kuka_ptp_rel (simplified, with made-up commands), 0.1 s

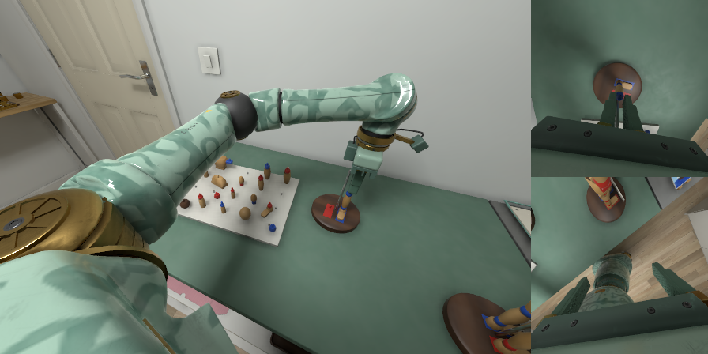R joints 135 44 -81 124 -100 126 -139, 379 -161 263, 0 0 -100, 0 -100 0, 110. L joints 108 32 -84 84 133 -120 26, 596 172 119, -1 0 -100, -93 -37 1, 13. Torso joints 182. Base. Head 48 40. Camera 198 63 442, 51 57 -64, 74 -67 0

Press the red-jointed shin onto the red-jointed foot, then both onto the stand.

L: PTP_REL {A1 2.52, A2 -0.31, A3 -0.47, A4 -0.93, A5 2.98, A6 -1.76, A7 0.70}
